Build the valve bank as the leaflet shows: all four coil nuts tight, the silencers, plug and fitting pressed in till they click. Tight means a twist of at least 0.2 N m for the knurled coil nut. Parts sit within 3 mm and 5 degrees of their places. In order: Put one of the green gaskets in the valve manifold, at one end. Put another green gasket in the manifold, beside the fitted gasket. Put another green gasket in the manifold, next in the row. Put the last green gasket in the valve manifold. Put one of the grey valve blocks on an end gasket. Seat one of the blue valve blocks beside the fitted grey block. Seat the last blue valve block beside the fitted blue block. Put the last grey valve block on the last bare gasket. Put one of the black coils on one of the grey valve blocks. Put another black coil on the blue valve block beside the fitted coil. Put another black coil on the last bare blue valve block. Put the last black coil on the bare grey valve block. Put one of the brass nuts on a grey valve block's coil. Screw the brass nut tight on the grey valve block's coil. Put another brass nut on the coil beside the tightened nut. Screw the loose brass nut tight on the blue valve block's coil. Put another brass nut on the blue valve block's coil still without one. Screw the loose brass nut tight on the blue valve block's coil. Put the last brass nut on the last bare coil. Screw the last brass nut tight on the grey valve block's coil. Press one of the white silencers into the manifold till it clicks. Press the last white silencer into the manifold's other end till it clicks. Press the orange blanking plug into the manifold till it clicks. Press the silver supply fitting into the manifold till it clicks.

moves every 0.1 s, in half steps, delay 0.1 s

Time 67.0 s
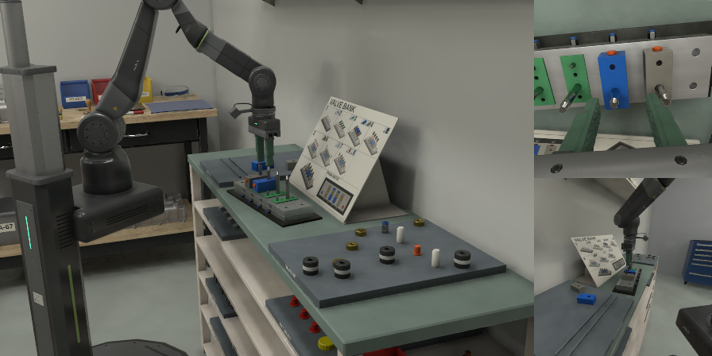C516 R493611667500600500454500589044e424492682

R496510602500496500500
R495518603500496500500
R493520602502496501500
R493518602502496501500
R494518600501496498500
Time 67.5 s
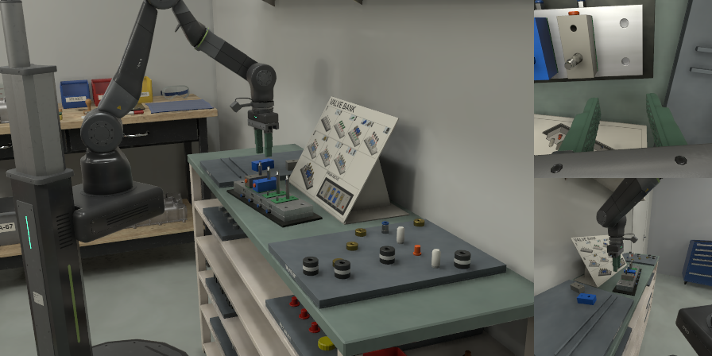C516 R492614695500600500450500587044e424492694

R493518602501496498500
R493518602500496500500
R494518600500494500500
R495518596
R494522582503496500500
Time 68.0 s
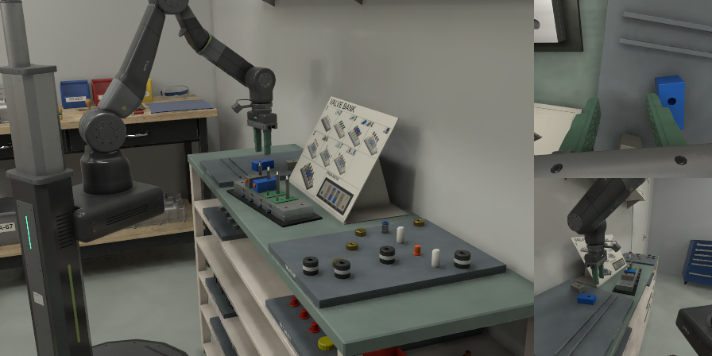C516 R491619723500600499447501585044e426496708

R494524562
R497520539
hold
hold
hold
